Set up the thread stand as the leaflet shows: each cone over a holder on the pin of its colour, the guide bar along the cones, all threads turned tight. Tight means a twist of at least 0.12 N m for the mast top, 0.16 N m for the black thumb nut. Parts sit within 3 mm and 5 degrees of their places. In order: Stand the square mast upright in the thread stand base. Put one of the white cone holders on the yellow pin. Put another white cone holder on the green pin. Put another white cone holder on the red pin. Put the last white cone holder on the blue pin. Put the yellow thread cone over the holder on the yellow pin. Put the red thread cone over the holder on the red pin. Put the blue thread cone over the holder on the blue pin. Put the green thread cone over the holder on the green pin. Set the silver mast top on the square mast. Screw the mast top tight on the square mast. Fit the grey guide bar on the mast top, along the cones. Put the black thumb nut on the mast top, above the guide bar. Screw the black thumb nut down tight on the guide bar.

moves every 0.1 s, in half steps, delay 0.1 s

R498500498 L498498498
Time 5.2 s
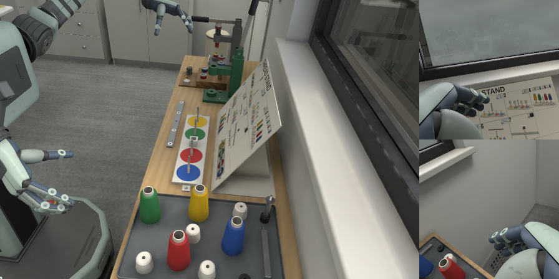C539 R443599337576554537526527407080t513490603i518589604m503590605r489590602e376524388 L476578471520568430402519491080t513510603i518411604m503411605r489410602e388567544

R498494498 L498494498
R498482498e502482500 L498480498e502482500
R498464498e504464498 L496464498e500464500
R496452498e502454500 L496452498e500452500
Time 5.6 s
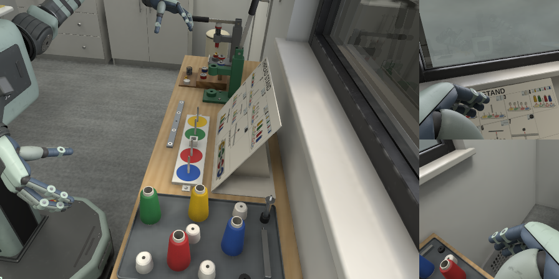C539 R444596337576554537526527407080t513490603i518589604m503590605r489590602e376523388 L476575471520568430402519491080t513510603i518411604m503411605r489410602e388565544

R496446498e496456504 L496444498e502450498
R498448498e496458504 L498446498e502452496
R498456498e502460500 L498456498e502458498
R498460498e504460500 L498458498e502458500
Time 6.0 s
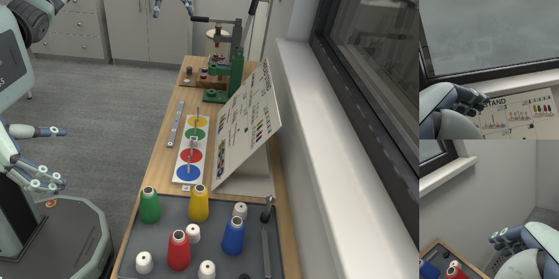C539 R443586337576554537526527407080t513490603i518589604m503590605r489590602e375513389 L476564471520568430402519491080t513510603i518411604m503411605r489410602e388555544

R498464498e506460496 L498462498e500460500
R498476498e512466492 L498476498e500470502
hold
hold
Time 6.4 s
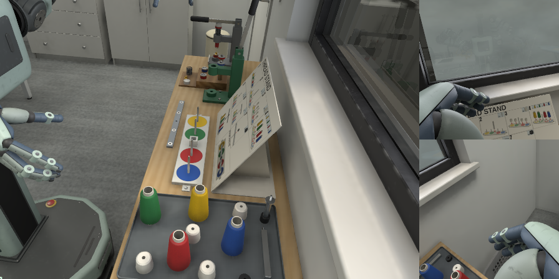C539 R443579337576554537526527407080t513490603i518589604m503590605r489590602e376505388 L476558471520568430402519491080t513510603i518411604m503411605r489410602e388547544

hold
hold
R496498498
R500502496498498500500 L494502498
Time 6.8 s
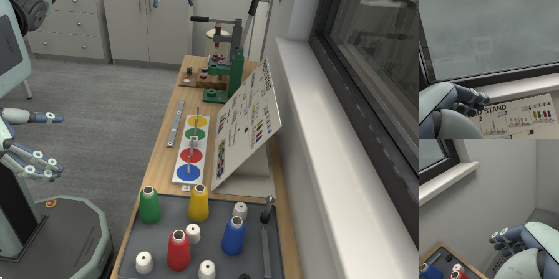C539 R444579337576554537526527407080t513490603i518589604m503590605r489590602e376504388 L476558471520568430402519491080t513510603i518411604m503411605r489410602e388547544

R510512494496492500500 L490512498
R522524489490482500500 L484532499502500500500
R534534485482468503500 L478554497504502502500
R539536483476458503500 L470574497504504502500
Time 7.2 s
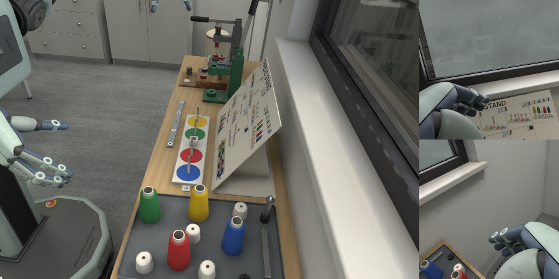C539 R447583336571557541535522409080t513490603i518589604m503590605r489590602e379505383 L474563471520569430402519491080t513510603i518411604m503411605r489410602e387549545

R537534483472452503500 L460592497506504502500
R532528485470450503500 L456602499508506502500
R528526489470450503500 L454606502510508504500
R530526491470450503500 L454606502512508506500
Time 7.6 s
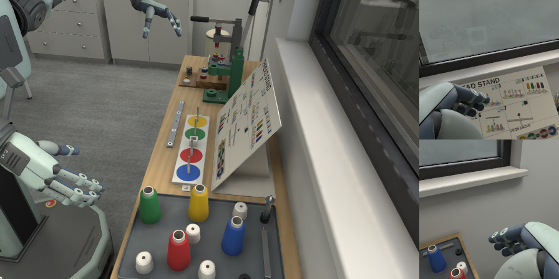C539 R455591332553569550565506424080t513490603i518589604m503590605r489590602e387508365 L466584471516573433402518496080t513510603i518411604m503411605r489410602e384560549

R532528489470450503500 L456606501514508506500
R534534489470452503500e543540465 L458606501514508506500
R536540489472456503500e547546468 L458606499514510506500
R532540489478464503500e541544473 L458606499514510506500
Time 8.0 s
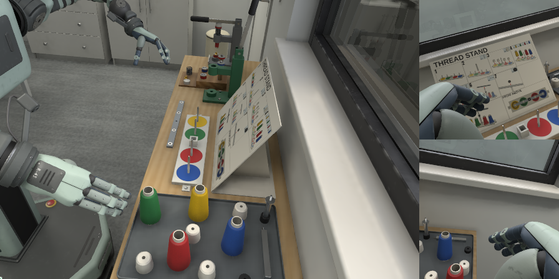C539 R461599330531581549588495453080t513490603i518589604m503590605r489590602e394515354 L457607472509579440401514503080t513510603i518411604m503411605r489410602e379571552

R522530491486476502500 L456606501512508506500
R512518496492488500500 L456606501510506504500
L458606503508506504500
R498500500 L460598503508504502500
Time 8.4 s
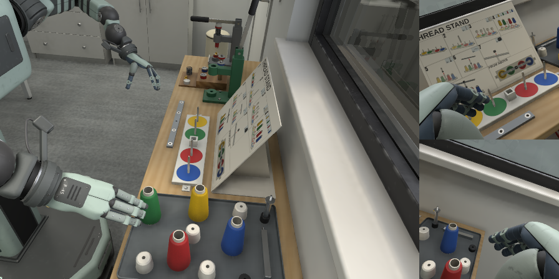C539 R466605329523586545594492468080t513490603i518589604m503590605r489590602e401522350 L448631472503584446401510510080t513510603i518411604m503411605r489410602e375577552

L468582503506502502500
L476562501504502502500
L484540501
L490522500
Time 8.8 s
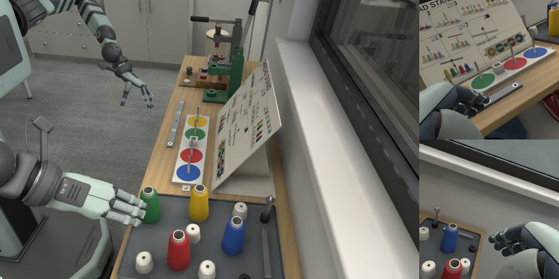C539 R466605329523586545594492468080t513490603i518589604m503590605r489590602e401522350 L442648473500586450401507513080t513510603i518411604m503411605r489410602e378576552

hold
hold
hold
hold
hold
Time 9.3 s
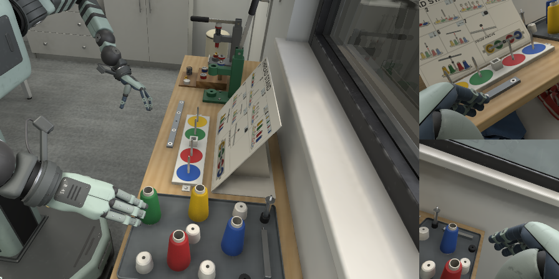C539 R466605329523586545594492467080t513490603i518589604m503590605r489590602e401522350 L441650473500586450401508512080t513510603i518411604m503411605r489410602e380576551

hold
R496498498 L498496498
hold
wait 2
B502502501
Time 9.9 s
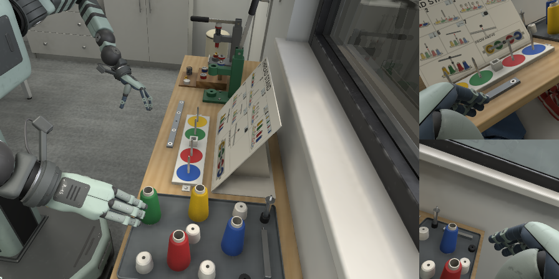C539 R466605329523586545594492467080t513490603i518589604m503590605r489590602e401522350 L441649473500586450401508512080t513510603i518411604m503411605r489410602e380576551

B510509503
B522520506
B532529508
B539535510
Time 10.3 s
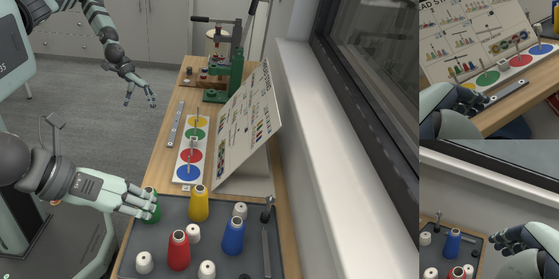C539 R472604334523586546595492468080t513490603i518589604m503590605r489590602e406522354 L446648478501587450401508511080t513510603i518411604m503411605r489410602e384575555

B542538511
B541537511
B534532510
B525523507
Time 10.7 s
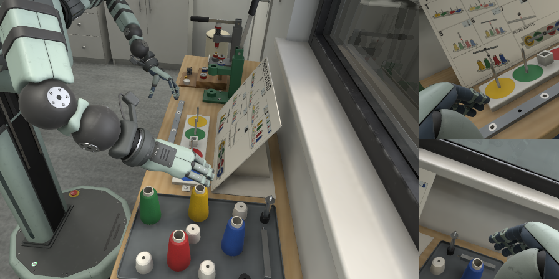C539 R497605354521586546596492472080t513490603i518589604m503590605r489590602e427522370 L466650497502586450401507508080t513510603i518411604m503411605r489410602e399575570

B513512504
hold
hold
hold
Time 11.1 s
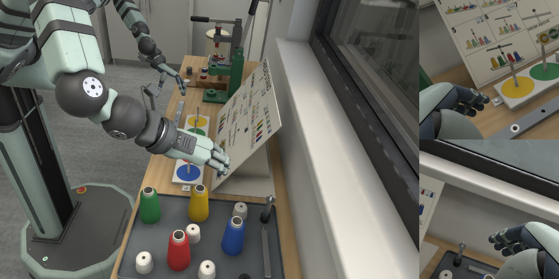C539 R502605359520586546596492473080t513490603i518589604m503590605r489590602e436522376 L469649502503586450401508507080t513510603i518411604m503411605r489410602e404576577

hold
hold
R502500504
hold
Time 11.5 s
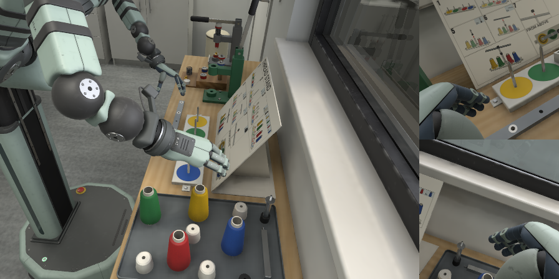C539 R502605359520586546596492473080t513490603i518589604m503590605r489590602e436522376 L469650502503586450401507507080t513510603i518411604m503411605r489410602e404575576

hold
hold
hold
hold
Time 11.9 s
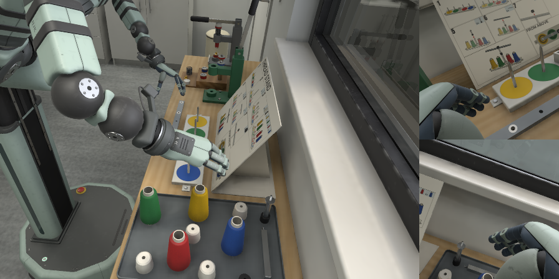C539 R502605359521586546596492473080t513490603i518589604m503590605r489590602e436522377 L469649501503586450401508507080t513510603i518411604m503411605r489410602e404576577

Ri501500500r500493501
Rm501500500r500468497
Ri502500500m502500500r501447476
Rr502453458
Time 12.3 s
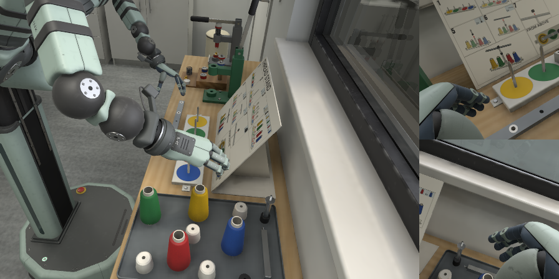C539 R502605359520586546596492473080t513490603i519589604m504590605r489571602e436522376 L469649502503586450401508507080t513510603i518411604m503411605r489410602e404576577

Rr502474460
hold
hold
Rr500500495
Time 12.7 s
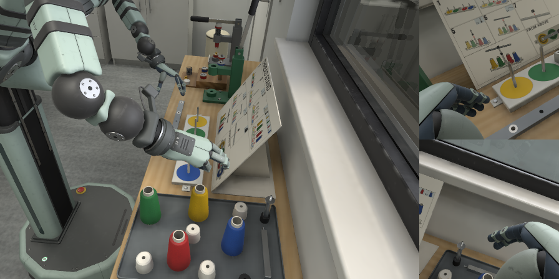C539 R502605359520586546596492473080t513489603i520589604m505590605r492533560e436522376 L469649502503586450401508507080t513510603i518411604m503411605r489410602e404576577

hold
Li501500500r500507501
Lm501500500r500532497
Li502500500m502500500r501553476
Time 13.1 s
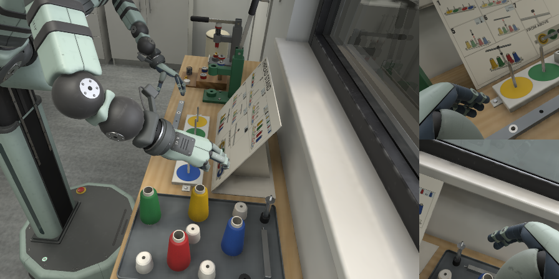C539 R502605359520586546596492473080t513489603i520589604m505590605r492533556e436522376 L469649502503586450401508507080t513510603i518411604m503411605r489414603e404576577

Lr502548460
Lr502526458
Lr501506474
Lr501499490
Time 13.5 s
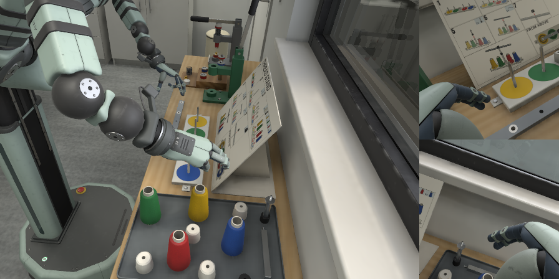C539 R502605359520586546596492473080t513489603i520589604m505590605r492533556e436522376 L469649502503586450401508507080t513510603i520411604m505411605r491467562e404576577

Lr500500496
R502504500t500503501i500494501m500497500 Lr500500498
R512516500496500500500t500507501i500490501m500493500
R524536505492498502500t500510501i500488501m500490500
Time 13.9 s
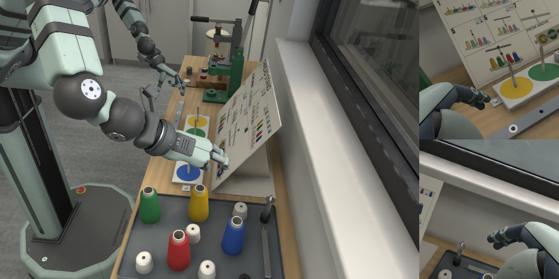C539 R502605359520586546596492473080t513491604i520586605m505588605r492533556e436523376 L469649502503586450401508507080t513511603i520411604m505411605r492466556e404576577

R538558513486496504500t500511500i500489500m500489500
R554574519476494507500t500511500i500489500m500489500
R570578522466492509500t500511500i500489500m500489500
R582580518458488511500t500511500i500489500m500488500
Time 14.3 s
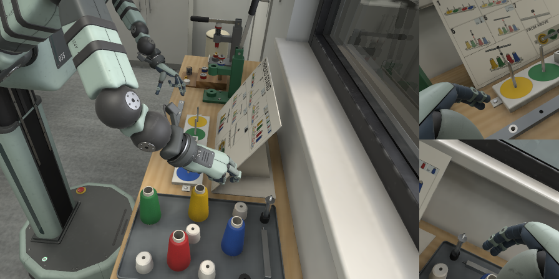C539 R512619361515593534597493478057t513504604i520571605m505575605r492533556e444530381 L469649501503586450401508507080t513511603i520411604m505411605r492466556e404575577

R592580512448486513500t500512500i500489500m500488500
R596580506446488513500t500511500i500495500m500488500
R596584504450488513500t500509500i500495500m500495500
R582582498460490509500t500503500i500497500m500495500
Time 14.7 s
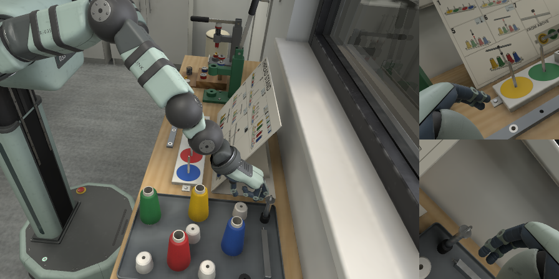C539 R532637363503600499599497490031t513517605i520560606m505561605r492533556e455548393 L469649502503586450401508507080t513511603i520411604m505411605r492466556e404576577

R562576491472494505500t500503500
R538562489482498504500t501510497i500494498m500493498r500501499
R516544488490498502500t500501500i500499500m500499500
R504522492t499500500i500501500
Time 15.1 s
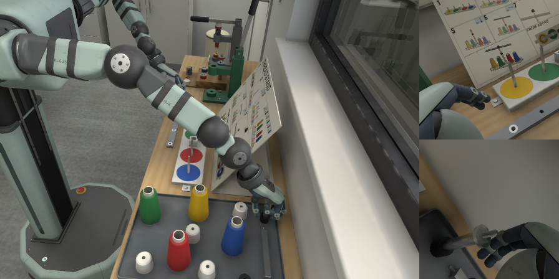C539 R545652362499598481600500494019t513524604i520556605m505556605r492534555e460571391 L469649502503586450401508507080t513511603i520411604m505411605r492466556e404576577

R498508496t499496501
hold
hold
hold
R496506492
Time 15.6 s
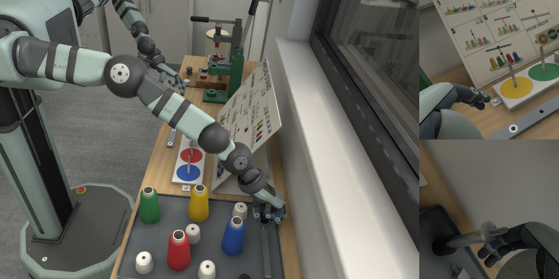C539 R545654361499598480600500495024t512521604i520558605m505557605r492534555e459576389 L469649502503586450401508507080t513511603i520411604m505411605r492466556e404576577

R496512484498500500500
R497520474
R497526470
R495534476
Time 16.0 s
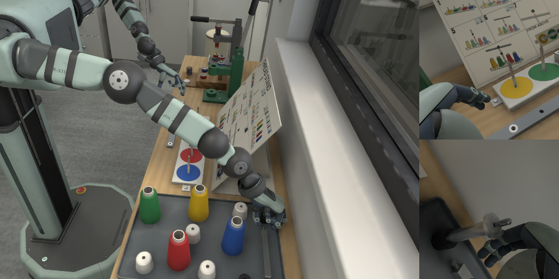C539 R545657358499598479600500495024t512521604i520558605m505557605r492534555e459580386 L469649502503586450401508507080t513511603i520411604m505411605r492466556e404576577

R494534486t500502500i500498500m500498500
R496526494t500505500i500495500m500495500
R496516496m500495500
Rt500504500i500495500m500495500
